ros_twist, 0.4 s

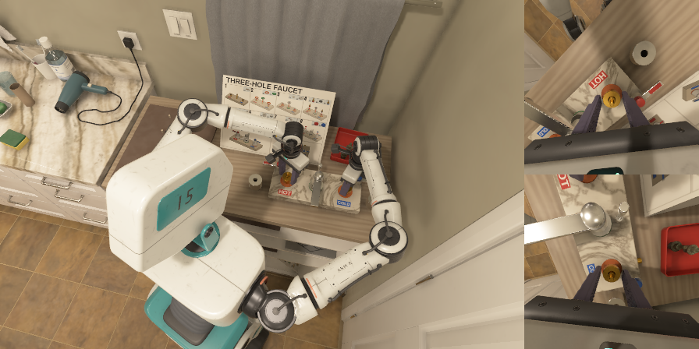R 571 -215 72, 0 0 -100, 100 0 0, 48. L 490 -12 71, 0 0 -100, 22 98 0, 48. Base. Camera -54 -275 1115, 41 29 -86, 56 -83 -1

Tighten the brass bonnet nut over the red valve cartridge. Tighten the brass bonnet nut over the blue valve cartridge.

right_twist: {linear: {x: -0.001, y: 0.000, z: 0.000}, angular: {x: -0.01, y: 0.00, z: 2.07}}
right_gripper: {position: 0.048}
left_twist: {linear: {x: 0.000, y: 0.000, z: 0.000}, angular: {x: 0.00, y: 0.00, z: 2.07}}
left_gripper: {position: 0.048}
cmd_vel: {linear: {x: 0.000, y: 0.000}, angular: {z: 0.000}}
